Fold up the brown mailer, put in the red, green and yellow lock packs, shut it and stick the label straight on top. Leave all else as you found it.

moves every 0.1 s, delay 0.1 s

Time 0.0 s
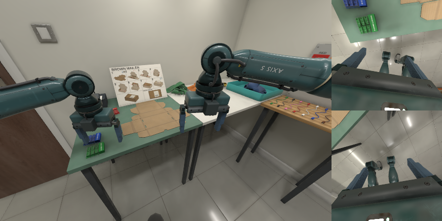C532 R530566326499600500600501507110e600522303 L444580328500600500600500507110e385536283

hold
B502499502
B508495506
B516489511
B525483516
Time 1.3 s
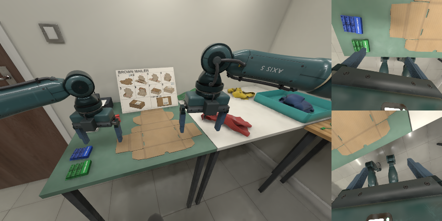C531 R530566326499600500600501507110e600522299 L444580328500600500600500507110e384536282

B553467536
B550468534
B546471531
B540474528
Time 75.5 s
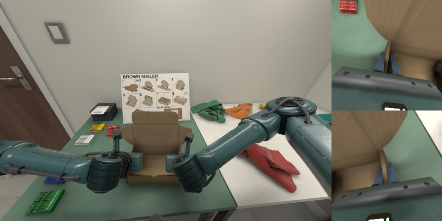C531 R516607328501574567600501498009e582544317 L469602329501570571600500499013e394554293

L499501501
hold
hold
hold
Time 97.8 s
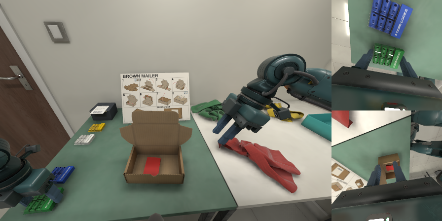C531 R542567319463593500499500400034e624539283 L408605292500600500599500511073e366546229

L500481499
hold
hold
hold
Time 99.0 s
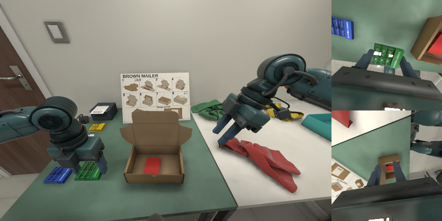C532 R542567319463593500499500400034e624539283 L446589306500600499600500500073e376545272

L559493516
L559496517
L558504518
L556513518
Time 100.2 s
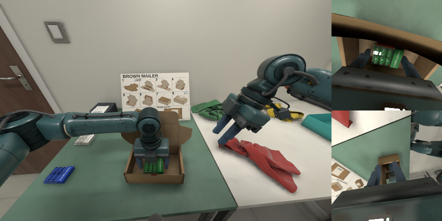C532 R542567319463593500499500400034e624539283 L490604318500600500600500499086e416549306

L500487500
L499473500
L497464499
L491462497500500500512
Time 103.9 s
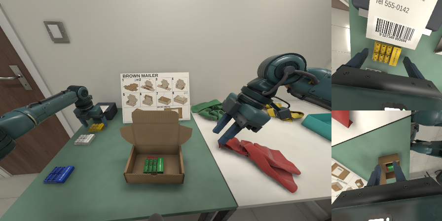C532 R542567319463593500499500400034e624539283 L403606379499599514600500505098e398550296

hold
hold
L500500501500500500471
hold
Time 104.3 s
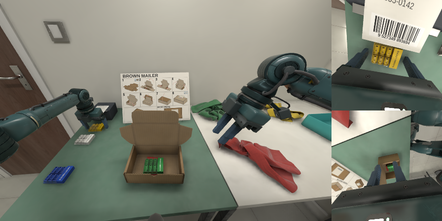C531 R542567319463593500499500400034e624539283 L403608379500599514600500505098e399552297

L500500500
hold
hold
hold
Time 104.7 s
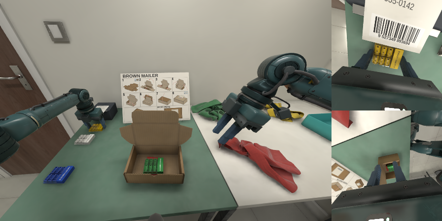C532 R542567319463593500499500400034e624539283 L403608379500599514600500505073e399552297

L500499500
L500493500500500500494
L500485500e499491500
L500477500e499485500
L500473500
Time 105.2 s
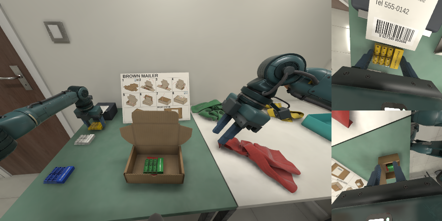C532 R542567319463593500499500400034e624539283 L403604379500599514600500505073e398551297

L500481500
hold
hold
hold
R496497522500499500500 L515496485
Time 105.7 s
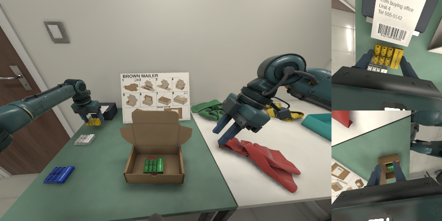C532 R542567319463593500499500400034e624539283 L403597379500599514600500505073e398546297

R492493544500498500500 L529491468
R489492554500497500500 L533491458
R489492556500497500500 L533493454
R489492557500498500500 L532493452
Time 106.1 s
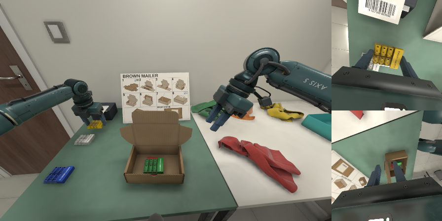C532 R540565334463593499502500400034e617538293 L413594368499599515600500505073e389546289

R490492558501498500500e465491530 L531490451e483495478
R490491558501497500500e461489528 L531486452499500499500e486492482
R490491557501497501500e457489526 L531483453
R492495539 L533480456499501499500
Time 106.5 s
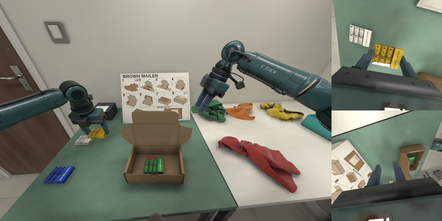C531 R535562359463593497506499400034e601535306 L426590348499599515600500505073e381545280

R497498516 L535478459
L540477463499501500500
L544479467
L548486472499501500500e518488522
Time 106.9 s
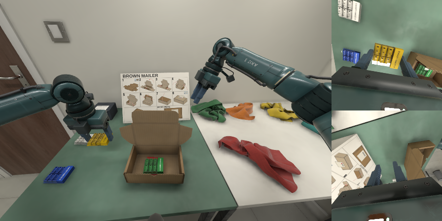C531 R533560369462593497507500400034e593533311 L441581331500599515600500504073e381541279

L551492476e525487527
L553502482500502500500
L553512489
L551522495
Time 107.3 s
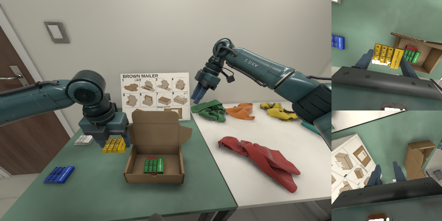C531 R533561369462593497507500400034e593533311 L462578320499599514600500502073e392537291

L548529498499501499500
L546534501500502499500
L542537503e536514519
L528531503
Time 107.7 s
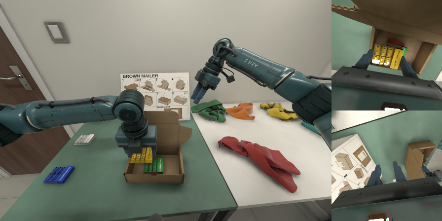C532 R533561369462593497507500400034e593533311 L484589319500599514600500500073e409542303

L511521502500500500513
L501511501
hold
hold
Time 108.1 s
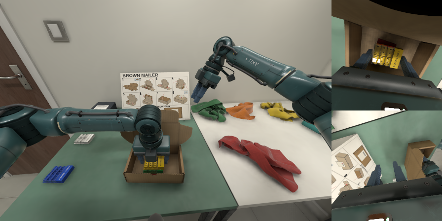C531 R533559369462593498507500400034e593533311 L491598319500599513600500500082e416545306

L499499500
L499490500
L500479500
L497471498
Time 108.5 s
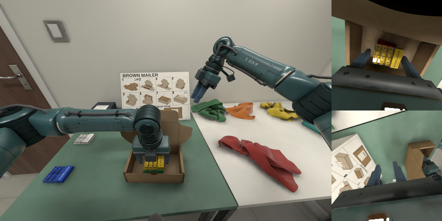C532 R533559369462593497507500400034e593533311 L491597319500599513600500500086e416544306

L492467495500501500460
L482466496503510497460
L472466498506520494460
L467466503507526493460
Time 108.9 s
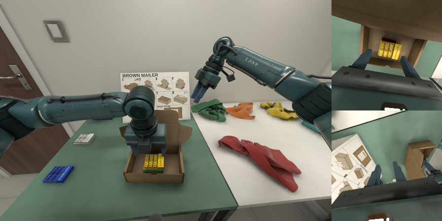C532 R533560369462593497507500400034e593533311 L487583318503599516600498494076e410538303

L470464509507528493466
L473464516507528494500
L475465522508527493500e473500476
L476470529508527493500e478504480
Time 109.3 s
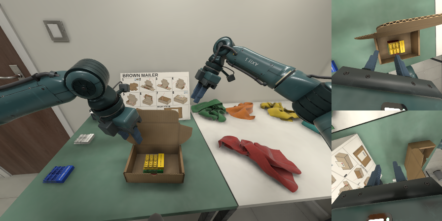C531 R533559369462593497507500400034e593533311 L474568322520595522589491455040e393537291

L477477535508528493500e486508487
L479487540508528493500e495510495
L481493544508528493500
L485501546508528494500
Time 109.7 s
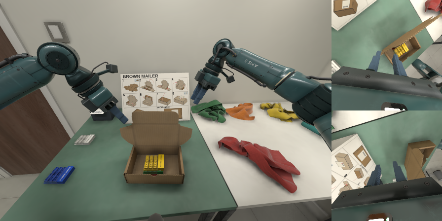C531 R533561369462593497507500400034e593533311 L464558336540589520562490422033e386541285

L489505547509528494500
L493509548509528493500
L496510547508527493500
L499509532506518496500
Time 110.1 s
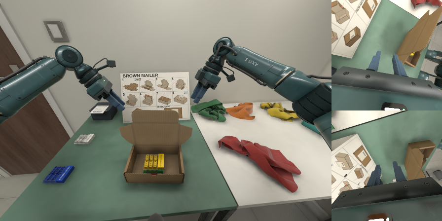C531 R533560369462593498507500400034e593533311 L458559356556582510524495403033e393546292

L501504512
hold
hold
hold
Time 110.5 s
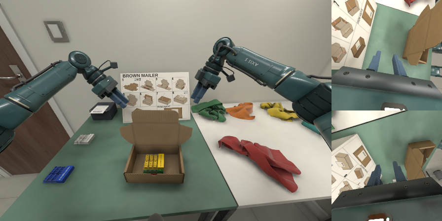C531 R533560369462593498507500400034e593533311 L458561364560580505508500400033e399547297

L500500500500501500500 B494503498
B483510493
B469519488
B459525485
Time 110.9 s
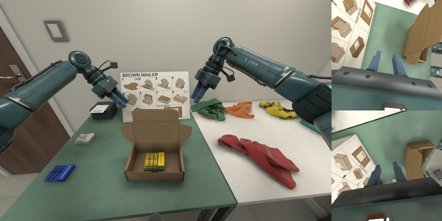C532 R533560368462593497507500400034e593533310 L458561364560580504508499400033e399547297

B454528483
B454528482
B458525483
B467519487
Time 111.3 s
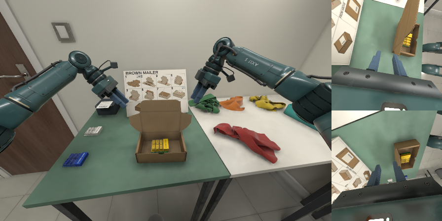C531 R533560369462593497507500400034e593533311 L458561364560580504508500400033e399547297

B481511493
hold
hold
hold
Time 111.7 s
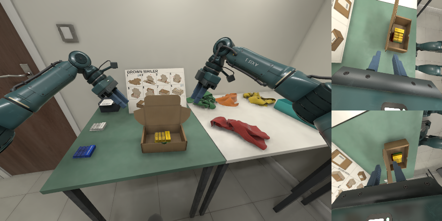C531 R533560369462593498507500400034e593533311 L458561364560580505508500400033e399547298

hold
hold
hold
R500511501 L500511499
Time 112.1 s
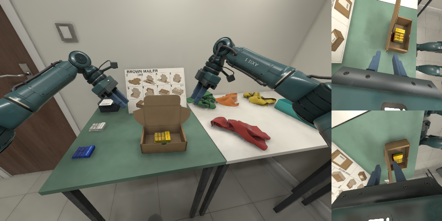C532 R533560369462593497507500400034e593533311 L458561364560580504508500400033e399547297

R498522502500501500500 L501521498500501500500
R494529503 L508527500
R490530501500501500496 L516527501500501500496
R488530500 L520527501
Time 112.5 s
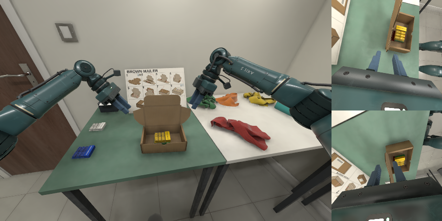C532 R532569369462593498506500400034e594536311 L460570364560580504507500400033e399551297

R489528500500500500486 L518524501500500500489
R491522499 L514518501
R494514499500500500487 L510513500501500500479
R497507500 L505507500
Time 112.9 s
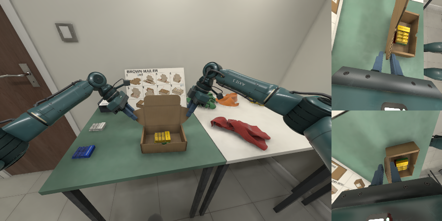C532 R527580369462593498506500400015e593542312 L467579365560580504506500400016e401556298

hold
hold
R500500499500502500500 L500500500500498500500
R500500497500510500500 L500500497500490500500
